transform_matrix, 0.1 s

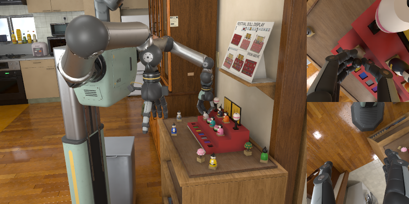R 337 -185 369, 0 0 -100, 0 100 0, 126, tips 0 -75 145, 23 74 147, 0 74 147, -23 74 147. L 386 585 142, -3 13 -99, 97 -25 -6, 16, tips 0 16 145, 23 -10 146, 0 -18 147, -23 -10 146. Base. Camera 675 -1021 727, -35 88 -30, 93 36 -4
right matrix: -1.000 -0.001 -0.002 0.337 -0.001 1.000 -0.002 -0.185 0.002 -0.002 -1.000 0.369; gripper: 0.126; thumb: 0.000 -0.075 0.145; index: 0.023 0.074 0.147; middle: 0.000 0.074 0.147; ring: -0.023 0.074 0.147
left matrix: 0.258 0.966 -0.027 0.386 0.958 -0.253 0.132 0.585 0.121 -0.060 -0.991 0.142; gripper: 0.016; thumb: 0.000 0.016 0.145; index: 0.023 -0.010 0.146; middle: 0.000 -0.018 0.147; ring: -0.023 -0.010 0.146
base: 0.000 0.000 0.000

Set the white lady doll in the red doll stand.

right matrix: -1.000 0.000 -0.001 0.336 0.000 1.000 -0.001 -0.185 0.001 -0.001 -1.000 0.369
left matrix: 0.258 0.966 -0.026 0.384 0.959 -0.253 0.126 0.582 0.115 -0.058 -0.992 0.142; gripper: 0.001; thumb: 0.000 0.011 0.143; middle: 0.000 -0.009 0.144
